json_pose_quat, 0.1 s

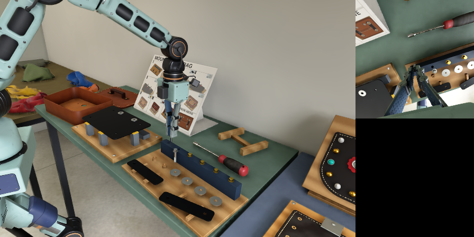R 548 -43 95, -2 -1 -100, 27 -96 1, 9. Base. Camera 276 -727 477, 36 84 -41, 92 -39 2
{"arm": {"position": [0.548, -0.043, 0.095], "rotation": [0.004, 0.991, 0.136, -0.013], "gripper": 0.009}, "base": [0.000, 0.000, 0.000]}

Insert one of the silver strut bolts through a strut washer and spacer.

{"arm": {"position": [0.548, -0.043, 0.126], "rotation": [0.004, 0.990, 0.141, -0.013], "gripper": 0.000}}
